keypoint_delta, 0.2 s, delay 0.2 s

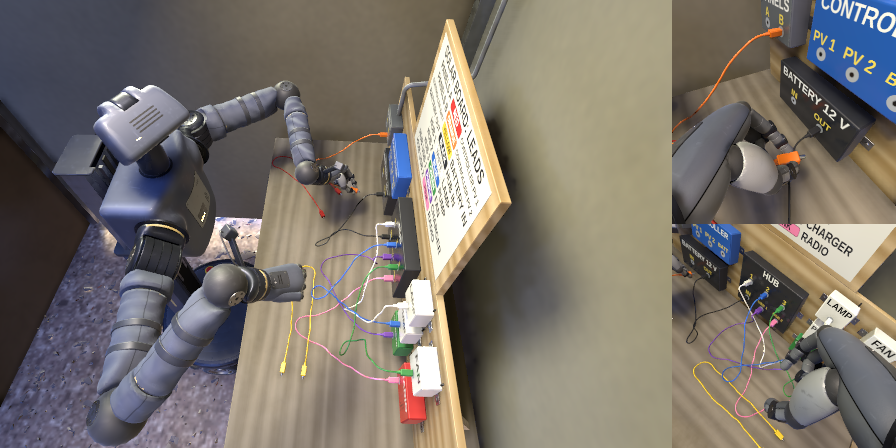R -78 753 346, -7 97 25, 96 0 29, 24, tips 15 20 125, 15 74 125, 7 43 74, -10 40 66, -21 39 60. L 105 968 805, 59 79 -17, -27 -1 -96, 2, tips 17 -35 124, 17 -59 126, 7 -45 63, -10 -44 55, -22 -42 51. Base. Camera 1116, 4 83 56, 100 -5 0

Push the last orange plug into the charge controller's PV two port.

R502500502504500501495501499t500500500i500500500m500500500r500500500l500501500 L499500502502500505500500496t502486495i501514495m500500500r500500500l501501500 B500500476
